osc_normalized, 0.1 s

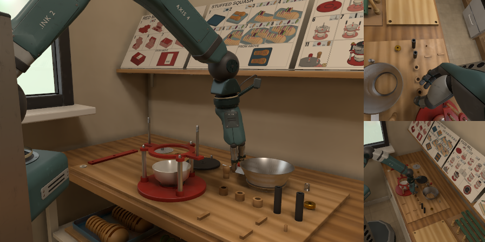R 345 -474 149, 65 -9 -76, -76 -6 -65, 30, tips 15 24 125, 24 69 126, 6 69 126. Base. Camera -472 -365 382, 98 4 -18, 4 -100 0

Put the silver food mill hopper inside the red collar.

[-0.006, -0.085, -0.040, -0.005, -0.045, -0.180, 0.50, 0.000, 0.017, 0.000, 0.000, 0.000, 0.000, 0.000, -0.016, 0.000, 0.000, 0.000, 0.000]
